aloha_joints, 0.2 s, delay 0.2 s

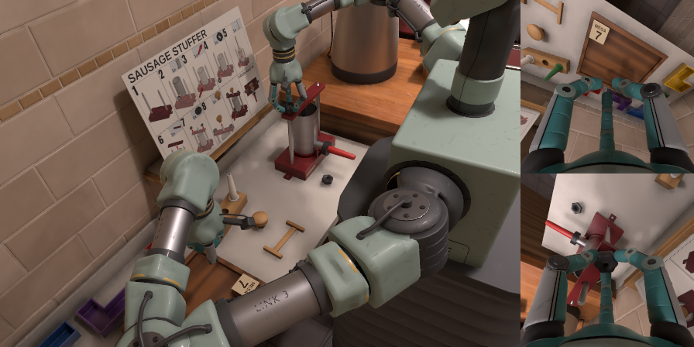R joints 113 44 -119 100 133 -91 79, 497 -262 263, -3 0 -100, 100 -3 -3, 27, tips 0 -22 146, 18 10 146, -20 9 145. L joints 79 60 -70 129 125 -116 68, 409 257 257, 13 -8 -99, -77 62 -15, 17, tips 0 17 146, 14 -9 146, -14 -8 146. Torso joints 492. Base. Camera 1 602 921, 43 -60 -68, -85 -51 -10
[1.375, 1.042, -1.223, 2.252, 2.189, -2.027, 1.183, 0.12, 0.000, 0.017, 0.146, 0.014, -0.009, 0.146, -0.014, -0.008, 0.146, 1.974, 0.771, -2.073, 1.751, 2.315, -1.588, 1.375, 0.19, 0.000, -0.022, 0.146, 0.018, 0.010, 0.146, -0.020, 0.009, 0.145, 0.492, 0.000, 0.000, 0.000]

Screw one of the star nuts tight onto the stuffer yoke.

[1.377, 1.042, -1.223, 2.252, 2.193, -2.028, 1.184, 0.12, 0.000, 0.016, 0.147, 0.014, -0.008, 0.146, -0.014, -0.008, 0.147, 2.048, 0.742, -2.192, 1.749, 2.337, -1.490, 2.100, 0.09, 0.000, 0.001, 0.135, -0.003, -0.005, 0.133, 0.002, -0.009, 0.131, 0.491, 0.000, 0.000, 0.000]
